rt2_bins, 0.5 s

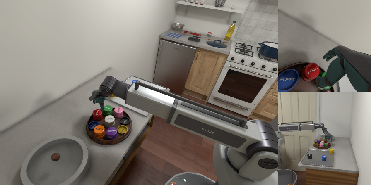R 776 -214 956, 0 0 -100, 71 -71 0, 65, tips 15 8 122, 23 88 123, 6 87 123, -9 31 78, -18 32 69. Camera 508 419 1565, 5 -80 -60, -99 -13 9

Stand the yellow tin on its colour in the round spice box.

0 119 40 139 128 128 128 78 128 128 128 128 128 128 128 128 128 128 128 128 128 128 128
